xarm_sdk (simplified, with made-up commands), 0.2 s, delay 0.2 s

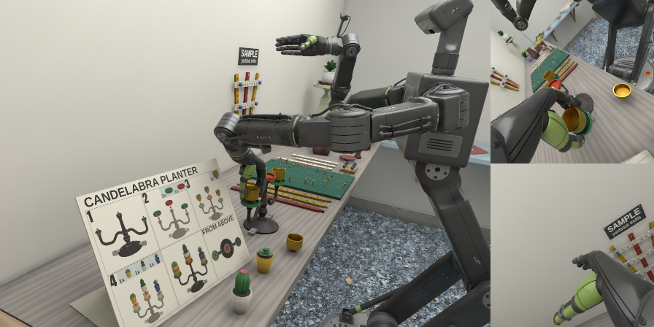R 505 -121 570, 62 75 -23, 78 -61 13, 96, tips 15 -12 123, 21 106 124, 4 106 125, -13 107 122, -28 104 102. L 505 273 152, 1 0 -100, 38 92 0, 54, tips 14 -11 124, 24 -80 126, 5 -79 126, -10 -42 57, -22 -42 52. Base. Camera 297 1258 545, 22 -93 -29, -96 -26 9
right.set_servo_cartesian([505.4, -121.3, 569.5, 150.9, -74.4, 80.3])
right.set_gripper_position(850)
right.move_thumb(14.9, -12.0, 123.1)
right.move_index(21.1, 105.6, 124.2)
right.move_middle(3.9, 106.3, 125.3)
right.move_ring(-12.5, 106.7, 121.6)
right.move_little(-28.1, 104.4, 102.2)
left.set_servo_cartesian([505.1, 272.7, 152.4, -180.0, 0.4, 157.7])
left.set_gripper_position(476)
left.move_thumb(13.6, -10.8, 124.3)
left.move_index(24.0, -79.7, 125.9)
left.move_middle(5.4, -79.5, 125.7)
left.move_ring(-9.9, -42.3, 57.0)
left.move_little(-22.0, -41.6, 51.8)
base.move(0.0, 0.0, 0.0)

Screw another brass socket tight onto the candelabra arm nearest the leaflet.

right.set_servo_cartesian([504.6, -120.5, 569.9, 150.8, -74.4, 80.3])
left.set_servo_cartesian([504.6, 273.0, 151.3, -180.3, 0.2, 201.0])
left.set_gripper_position(501)
left.move_thumb(15.0, -10.6, 124.3)
left.move_index(24.0, -82.7, 125.9)
left.move_middle(6.4, -82.5, 125.7)
left.move_ring(-9.9, -41.5, 63.7)
left.move_little(-21.6, -39.7, 56.4)
base.move(0.1, -0.1, 0.0)
